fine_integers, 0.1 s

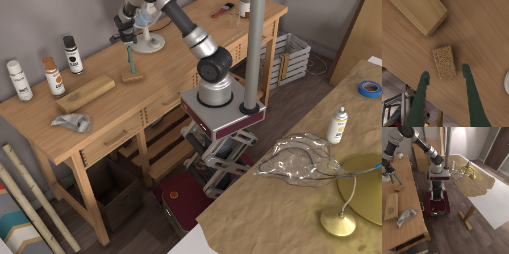R 247 -475 946, 0 0 -100, -27 -96 0, 87. Camera 789 1157 2111, -34 -64 -69, -87 50 -3
24702,-47513,94600,-31106,4301,-24,8700

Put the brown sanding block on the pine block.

24530,-47790,94610,-31183,4346,-59,8700
